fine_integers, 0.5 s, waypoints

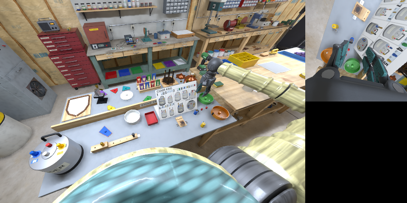R 555 -618 299, 1 1 -100, 97 23 1, 51. Base. Head -20 48. Camera 122 -47 861, 63 -22 -75, -34 -94 -1
55548,-61786,29873,19494,24634,219,5091,0,0,0,-3484,8385

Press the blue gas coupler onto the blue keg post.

55873,-61382,29946,19478,24640,129,5091,10,-3,-321,-3458,8375
